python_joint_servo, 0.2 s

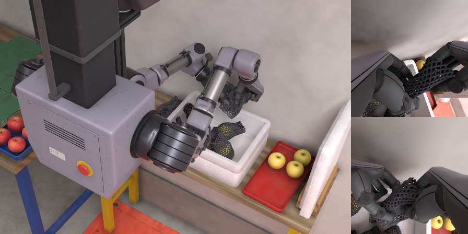R joints 40 -14 83 -13 -103 25, 608 -158 219, -24 23 -94, 90 -31 -30, 3, tips 15 38 125, 21 56 125, 5 55 125, -11 40 65, -27 38 58. L joints 56 -17 34 50 -78 23, 606 -133 197, -58 -77 -25, -77 43 48, 31, tips 15 -23 124, 22 -69 125, 5 -70 126, -11 -40 66, -27 -38 60. Torso joints 518. Base. Camera -654 -622 1376, 63 36 -69, 52 -85 3
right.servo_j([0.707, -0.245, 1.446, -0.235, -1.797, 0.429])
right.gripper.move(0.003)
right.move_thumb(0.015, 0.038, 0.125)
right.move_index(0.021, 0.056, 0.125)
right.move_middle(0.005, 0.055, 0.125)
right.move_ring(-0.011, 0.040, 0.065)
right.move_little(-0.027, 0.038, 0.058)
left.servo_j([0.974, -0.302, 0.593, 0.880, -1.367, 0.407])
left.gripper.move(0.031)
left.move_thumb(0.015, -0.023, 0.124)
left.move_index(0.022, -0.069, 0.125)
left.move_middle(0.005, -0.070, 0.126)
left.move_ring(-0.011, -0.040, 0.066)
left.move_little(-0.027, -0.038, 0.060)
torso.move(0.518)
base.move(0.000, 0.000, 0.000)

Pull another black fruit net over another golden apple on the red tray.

right.gripper.move(0.000)
right.move_thumb(0.015, 0.040, 0.124)
right.move_index(0.021, 0.054, 0.125)
right.move_ring(-0.011, 0.040, 0.064)
left.gripper.move(0.015)
left.move_thumb(0.015, -0.032, 0.124)
left.move_index(0.022, -0.061, 0.125)
left.move_middle(0.005, -0.062, 0.126)
left.move_little(-0.027, -0.038, 0.059)
